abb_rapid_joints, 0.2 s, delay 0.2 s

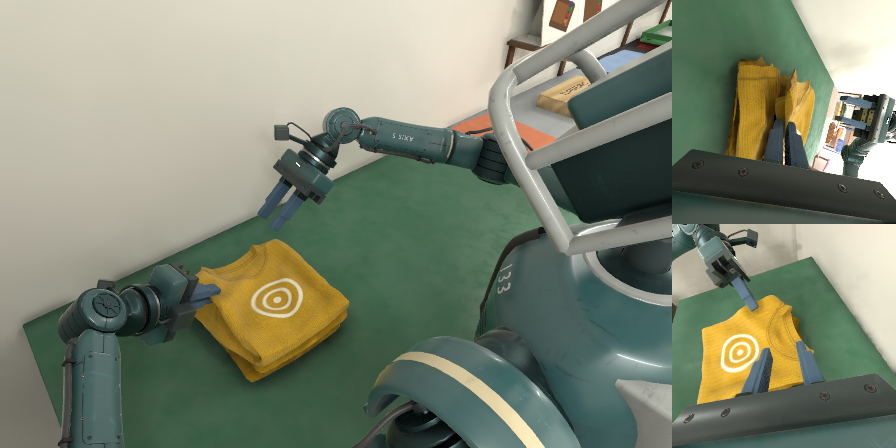R joints 81 16 -69 73 -78 62 -35, 555 83 144, 7 75 -65, 100 -9 0, 34. L joints 44 61 -37 94 116 -66 -157, 509 240 92, 27 -80 -54, -2 -57 82, 5. Torso joints 258. Base. Camera -24 410 638, 61 -50 -62, -65 -76 -1
T_ROB_R: MoveAbsJ [80.8,15.9,-69.4,72.6,-77.9,62.3,-34.6], vmax, fine, tool0;
T_ROB_R: g_MoveTo 33.9;
T_ROB_L: MoveAbsJ [44.3,61.4,-37.1,94.4,115.6,-65.6,-157.1], vmax, fine, tool0;
T_ROB_L: g_MoveTo 4.5;
Set_torso [257.6];
Set_base [0.0,0.0,0.0];

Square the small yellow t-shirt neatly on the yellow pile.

T_ROB_L: MoveAbsJ [40.0,65.8,-34.6,101.5,115.4,-59.4,-157.7], vmax, fine, tool0;
T_ROB_L: g_MoveTo 4.1;
